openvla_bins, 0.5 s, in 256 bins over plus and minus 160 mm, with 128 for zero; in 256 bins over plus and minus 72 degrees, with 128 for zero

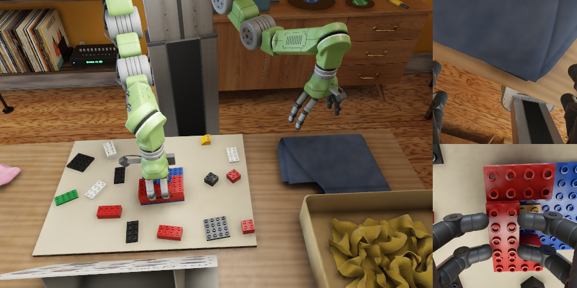R -159 128 959, 2 71 71, -10 -70 71, 25, tips 18 -22 130, 18 20 131, -18 20 131, -18 -21 131. L 306 -89 1045, 2 71 71, -90 32 -29, 126, tips 18 74 147, 18 -74 147, -18 -74 147, -18 74 147. Base. Camera 824, -2 -71 -71

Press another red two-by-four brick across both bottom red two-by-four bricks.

128 136 136 128 129 127 22 128 128 128 128 128 128 128 128 128 128 128 128 128 128 128 128 128 128 255 128 128 128 128 128 128 128 128 128 128 128 128 128 128 128
